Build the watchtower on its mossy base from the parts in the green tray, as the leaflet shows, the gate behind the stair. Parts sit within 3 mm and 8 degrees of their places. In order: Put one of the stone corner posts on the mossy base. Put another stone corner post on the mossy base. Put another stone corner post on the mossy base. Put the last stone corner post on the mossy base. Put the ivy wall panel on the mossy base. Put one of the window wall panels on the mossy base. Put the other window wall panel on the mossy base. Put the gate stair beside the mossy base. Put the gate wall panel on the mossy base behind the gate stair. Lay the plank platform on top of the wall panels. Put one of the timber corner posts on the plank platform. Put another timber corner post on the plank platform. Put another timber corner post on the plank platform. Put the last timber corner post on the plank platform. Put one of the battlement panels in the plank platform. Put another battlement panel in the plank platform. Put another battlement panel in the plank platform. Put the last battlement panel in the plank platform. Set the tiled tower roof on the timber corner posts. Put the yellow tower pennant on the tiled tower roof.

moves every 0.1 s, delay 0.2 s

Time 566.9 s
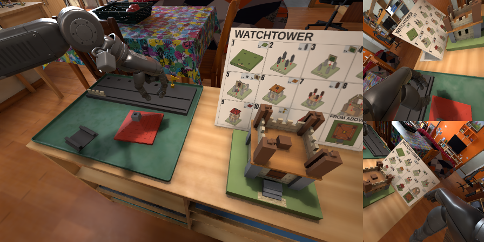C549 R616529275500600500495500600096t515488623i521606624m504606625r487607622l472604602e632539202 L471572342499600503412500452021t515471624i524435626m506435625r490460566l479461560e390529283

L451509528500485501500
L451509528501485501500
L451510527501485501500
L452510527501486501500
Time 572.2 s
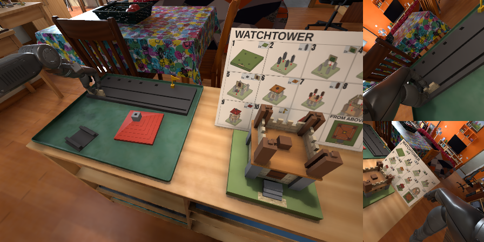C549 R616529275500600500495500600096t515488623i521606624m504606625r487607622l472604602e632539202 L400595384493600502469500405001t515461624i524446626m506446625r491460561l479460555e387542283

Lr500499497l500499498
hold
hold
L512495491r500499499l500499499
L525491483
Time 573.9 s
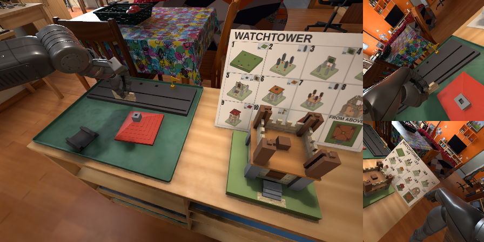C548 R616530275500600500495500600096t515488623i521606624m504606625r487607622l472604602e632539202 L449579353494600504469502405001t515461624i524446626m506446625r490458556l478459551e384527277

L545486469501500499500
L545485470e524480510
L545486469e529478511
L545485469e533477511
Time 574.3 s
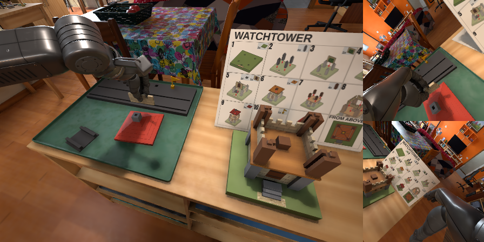C548 R616530275500600500495500600096t515488623i521606624m504606625r487607622l472604602e632539202 L465574342494600504469502405001t515461624i524446626m506446625r490458556l478459551e390522280

L546485469e534479511
L545485469e537478509
L545486469500501500500e540478507
L545485469
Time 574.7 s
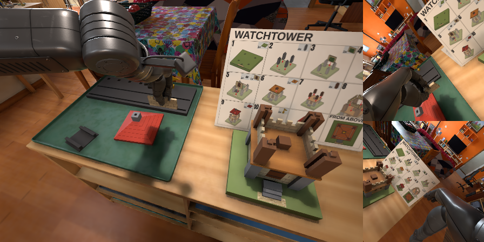C548 R616530275500600500495500600096t515488623i521606624m504606625r487607622l472604602e632539202 L486567328494600505469503405001t515461624i524446626m506446625r490458556l478459551e406510285

L545486470
L545486470500500499500
L545486469501500499500e546481497
L544485469e547481493
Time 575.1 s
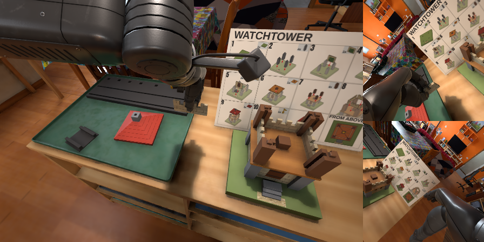C548 R616530275500600500495500600096t515488623i521606624m504606625r487607622l472604602e632539202 L505562316494600505468503405001t515461624i524446626m506446625r490458556l478459551e423502286

L545485469e547490497
L545485469e548499501
L545487470
L544487470
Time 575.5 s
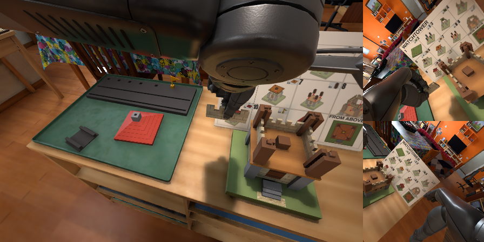C548 R616530275500600500495500600096t515488623i521606624m504606625r487607622l472604602e631539202 L522557305494600506468504405001t515461624i524446626m506446625r490458556l478459551e437497285

L544491469501501499500e548501490
L540496472e544508494
L529505479
L517510488
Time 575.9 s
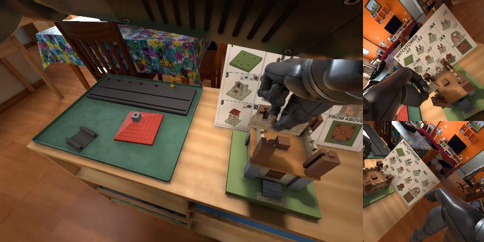C548 R615530275500600500495500600096t515488623i521606624m504606625r487607622l472604602e631539203 L542552291494600507468504405001t515461624i524446626m506446625r490458556l478459551e461498282

L506509494
hold
hold
L499499500
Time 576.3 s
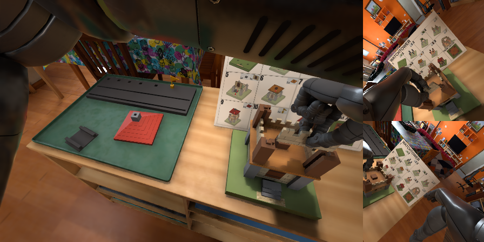C548 R615530275500600500495500600096t515488623i521606624m504606625r487607622l472604602e631539203 L549555287495600507468504405001t515461624i524446626m506446625r490458556l478459551e467499281

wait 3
L498499499
hold
hold
L498499500
hold
hold
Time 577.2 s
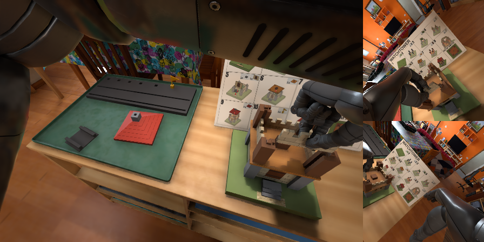C548 R615530275500600500495500600096t515488623i521606624m504606625r487607622l472604602e631539202 L549555287495600507468505405001t515461624i524446626m506446625r490458556l478459551e466500281

Lt502483494i498511496m500510495r499502501
hold
hold
Lt502482493m499509495r500502501
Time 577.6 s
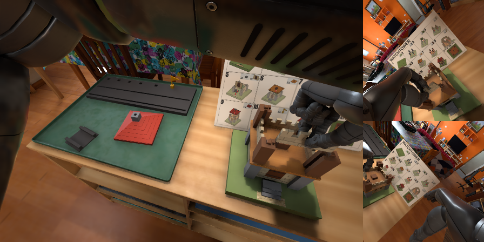C548 R615530275500600500495500600096t515488623i521606624m504606625r487607622l472604602e631539202 L549556287495600507468505405001t515462624i524446626m506446625r490459557l478459551e466500281

Li497509496
hold
hold
hold
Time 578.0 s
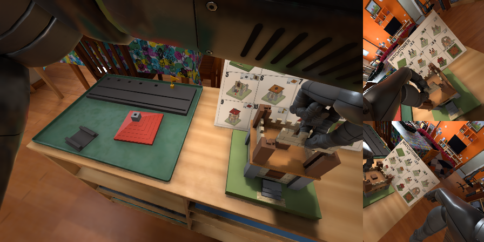C548 R615530275500600500495500600096t515488623i521606624m504606625r487607622l472604602e631539202 L549556287495600507468505405001t515462624i524447626m507446625r490461558l478459551e466500281

hold
L498499499501497501500
L498500499501494502500
L498501499
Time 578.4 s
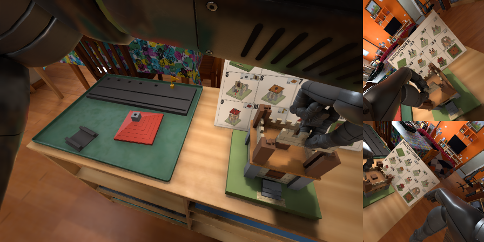C548 R615530275500600500495500600096t515488623i521606624m504606625r487607622l472604602e631539202 L549556287495600507468505405001t515462624i523446625m507446625r490461558l478459551e466500281

L499502499
L499505499
L499507499
L499506499
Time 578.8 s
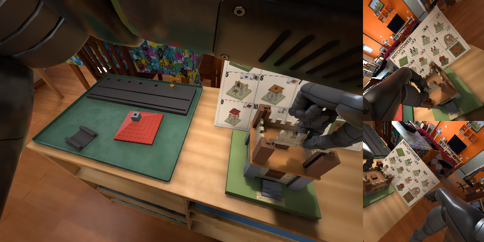C548 R615530275500600500495500600096t515488623i521606624m504606625r487607622l472604602e631539203 L548557287493599507473505404001t515462624i523446625m507446625r490461558l478459551e468499280

hold
hold
hold
hold
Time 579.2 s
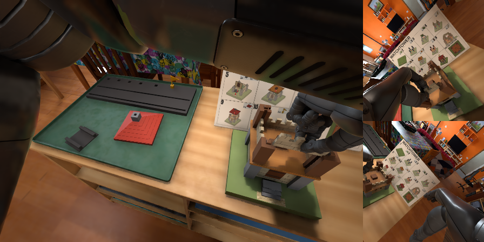C548 R615530275500600500495500600096t515488623i521606624m504606625r487607622l472604602e631539203 L548559287492599507473505404001t515462624i523446625m507446625r490461558l478459551e469500281

hold
L498493500
L498489499
L499490499
L499496499
hold
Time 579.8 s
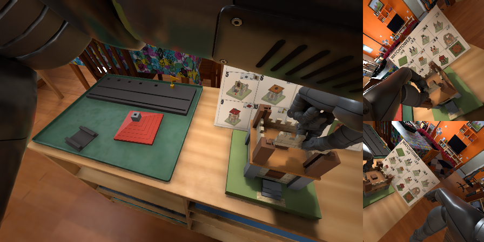C548 R615530275500600500495500600096t515488623i521606624m504606625r487607622l472604602e631539202 L548557287493599507473505404001t515462624i523446625m507446625r490461558l478459551e468500280

hold
hold
L499499499
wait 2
L499500499499501498500
L499501499498503497500
hold
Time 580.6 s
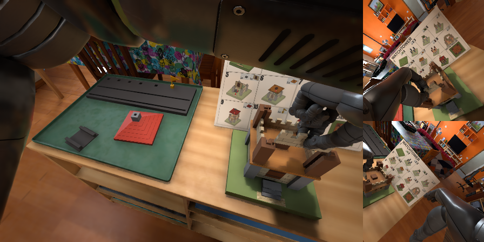C548 R615530275500600500495500600096t515488623i521606624m504606625r487607622l472604602e631539203 L548556287493599507473505404001t515462624i523446625m507446625r490461558l478459551e468500280

L499501500
L499504499
L499506499
L498504499
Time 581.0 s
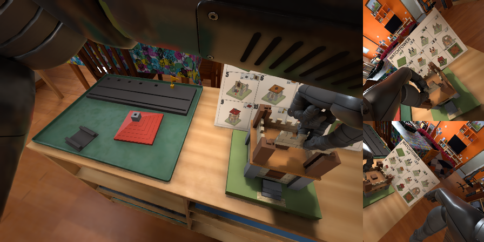C548 R615530275500600500495500600096t515488623i521606624m504606625r487607622l472604602e631539202 L549557287495600505470504405001t515462624i523446625m507446625r490461558l478459551e467500282

hold
hold
L499499499
hold
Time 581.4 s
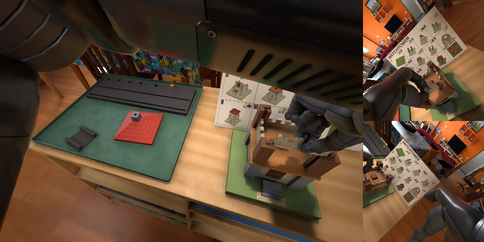C548 R615530275500600500495500600096t515488623i521606624m504606625r487607622l472604602e631539202 L548559287495600505470504405001t515462624i523446625m507446625r490461558l478459551e467501282

hold
L499508500
L499518500
L499525499e507520512
L499526499
L499524499
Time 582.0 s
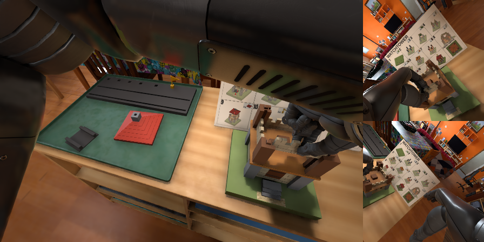C548 R615530275500600500495500600096t515488623i521606624m504606625r487607622l472604602e631539203 L548563287495600505470504405001t515462624i523446625m507446625r490461558l478459551e468503283

L499517499e505515508
L499509498
L499503499
hold
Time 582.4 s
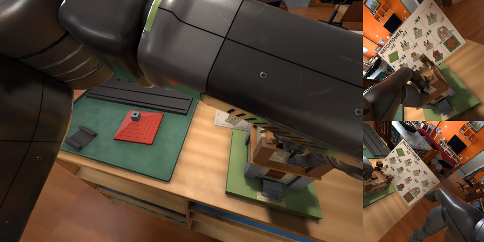C549 R615529275500600500495500600096t515488623i521606624m504606625r487607622l472604602e631539202 L548572287495600505470504405001t515462624i523446625m507446625r490461558l478459551e470510287

hold
hold
Lt501491497i499505498m499505498
L499498499t499500500i500501500m500501500
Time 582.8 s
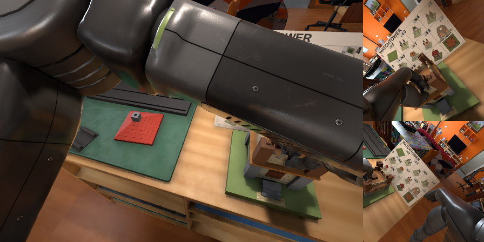C548 R615530275500600500495500600096t515488623i521606624m504606625r487607622l472604602e631539202 L549574287495600505470504405001t515462624i523446625m507446625r490461558l478459551e470511288

L499497499t500501500i500499500m500499500
Lt500501500i500498500m500498500
L499497499t500501499i500498499m500498499
L499495500t500502500i500497500m500497500
L498486500t500508500i500491500m500491500r500500503l500501501
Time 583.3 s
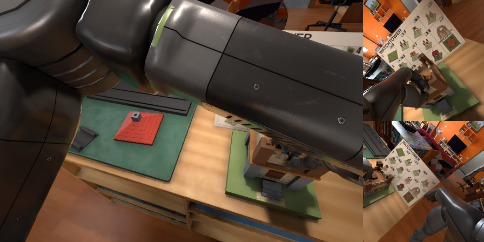C548 R615530275500600500495500600096t515488623i521606624m504606625r487607622l472604602e631539202 L549573287495600505470504405005t515464625i523444626m507444625r490461558l478459551e470511288

L495475501t500513500i500486500m500486500l501502505
L487464506t501514500i500485500m500485500r500498506
L477460511r500499504l500501503
L465472518499499499500m499495500l500500502e462491506
